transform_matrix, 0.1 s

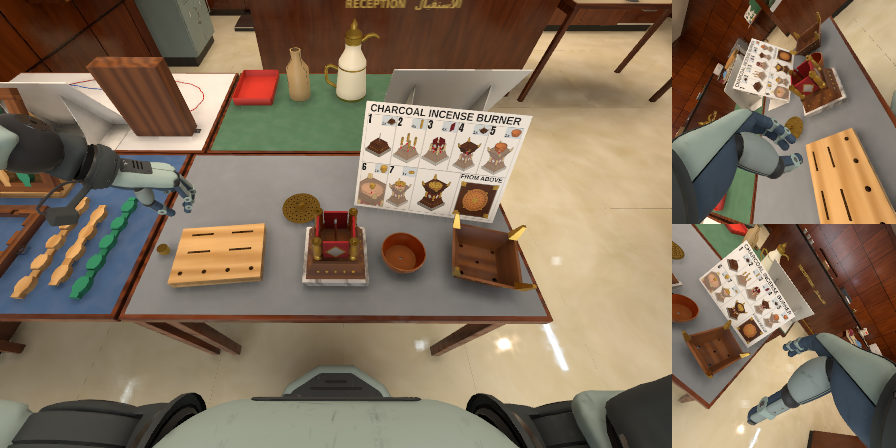R 305 -471 418, 0 0 -100, 100 0 0, 81, tips 13 -11 103, 20 89 104, 5 90 105, -9 34 55. L 425 294 271, 1 0 -100, -50 87 0, 14, tips 13 -26 104, 20 -52 106, 5 -53 105, -8 -34 55. Base. Head 0 55. Camera 124 1 657, 57 0 -82, 0 -100 0
right matrix: 0.000 1.000 -0.002 0.305 1.000 0.000 0.001 -0.471 0.001 -0.002 -1.000 0.418; gripper: 0.081; thumb: 0.013 -0.011 0.103; index: 0.020 0.089 0.104; middle: 0.005 0.090 0.105; ring: -0.009 0.034 0.055
left matrix: -0.866 -0.500 0.006 0.425 -0.500 0.866 0.004 0.294 -0.007 0.000 -1.000 0.271; gripper: 0.014; thumb: 0.013 -0.026 0.104; index: 0.020 -0.052 0.106; middle: 0.005 -0.053 0.105; ring: -0.008 -0.034 0.055
base: 0.000 0.000 0.000
head: 0.002 0.966

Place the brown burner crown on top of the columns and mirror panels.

right matrix: 0.000 1.000 -0.002 0.305 1.000 0.000 0.001 -0.469 0.001 -0.002 -1.000 0.419; thumb: 0.013 -0.010 0.103
left matrix: -0.866 -0.500 0.007 0.425 -0.500 0.866 0.004 0.296 -0.008 0.000 -1.000 0.271; thumb: 0.013 -0.025 0.104
base: 0.000 -0.005 0.000
head: 0.000 0.965
